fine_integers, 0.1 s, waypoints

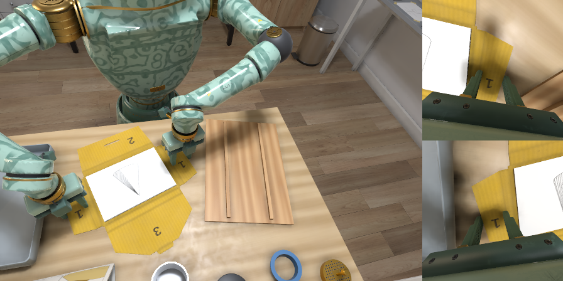R 533 -354 795, -1 8 -100, -13 99 8, 43. L 493 -40 794, 1 -7 -100, -11 99 -8, 43. Base. Camera 877 -203 1479, -48 33 -81, 43 90 11
53266,-35355,79455,2034,-31279,-1307,4286,49311,-4001,79444,-1696,31243,-1173,4329,0,0,0

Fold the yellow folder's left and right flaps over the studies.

53174,-35036,79435,2074,-31225,-1695,4220,49460,-4489,79427,-1699,31172,-1564,4245,33,-1,3
